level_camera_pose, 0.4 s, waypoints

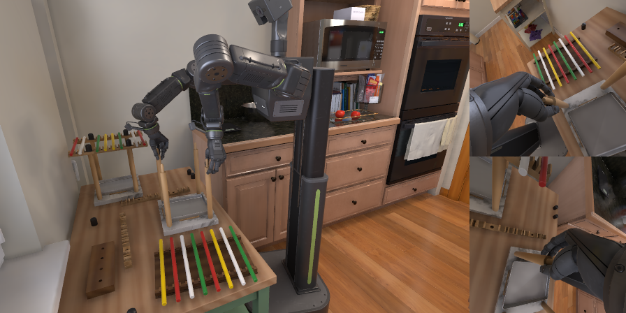R -327 383 1037, 10 93 -36, 20 33 92, 13, tips 8 25 104, 20 51 105, 5 52 104, -8 36 47, -18 35 43. L -104 383 904, -30 93 23, -41 -34 85, 12, tips 17 -26 104, 21 -53 105, 4 -48 103, -9 -36 47, -18 -35 43. Base. Camera 614, -1 35 94, 100 2 0
R418596509510593464520533592013t500500500i500500500m500500500r500500500l500500500 L474596476470593523459466585012t500500500i500500500m500500500r500500500l500500500 B500500500

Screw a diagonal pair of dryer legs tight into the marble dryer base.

R418595509510593464520534592017t500499500i500502500m500503500 L474596476469592523460466585016t500501500i500498500m500497500r500501500l500501500
